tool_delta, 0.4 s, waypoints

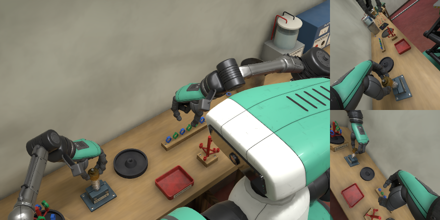R 55 783 762, 0 100 0, -86 0 51, 17, tips 15 25 124, 15 69 126, 6 44 75, -10 40 66, -21 39 60. L -209 897 665, 0 100 -1, -70 -1 -72, 22, tips 14 -28 124, 24 -65 126, 6 -65 125, -10 -40 62, -21 -39 56. Base. Camera 1020, 0 70 72, 100 1 0

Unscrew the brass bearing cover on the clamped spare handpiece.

R500500500500500500499t500500500i499500500m500501500r500500500l500500500 L503498500502500414485t505476492i498513496m500510497r500500496l500500497 B500500500
